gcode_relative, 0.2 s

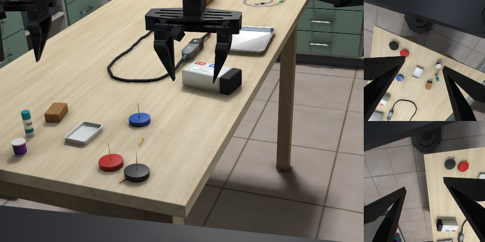R 326 -123 1033, -3 2 -100, 0 100 2, 66. L 301 175 1068, -4 -3 -100, 0 100 -3, 66. Camera -465 -301 1393, 85 22 -48, 22 -97 -5

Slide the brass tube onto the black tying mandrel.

T1 G91 G1 X0.0 Y0.0 Z0.0 A0.0 B0.0 C0.0 S61.1
